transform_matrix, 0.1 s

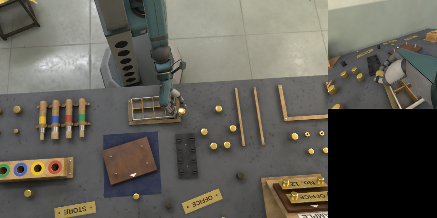R 42 -555 90, 49 -62 -61, -79 -61 0, 13, tips 15 26 125, 15 64 125, 7 45 64. Base. Camera -124 -823 1207, 9 25 -96, 95 -31 1
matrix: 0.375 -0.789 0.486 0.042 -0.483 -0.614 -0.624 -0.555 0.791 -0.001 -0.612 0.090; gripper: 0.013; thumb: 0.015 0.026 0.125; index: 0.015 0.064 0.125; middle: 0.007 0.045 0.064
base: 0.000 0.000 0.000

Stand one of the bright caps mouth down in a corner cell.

matrix: 0.349 -0.820 0.453 0.014 -0.502 -0.572 -0.648 -0.532 0.791 -0.001 -0.612 0.083; gripper: 0.000; thumb: 0.015 0.034 0.123; index: 0.016 0.057 0.123
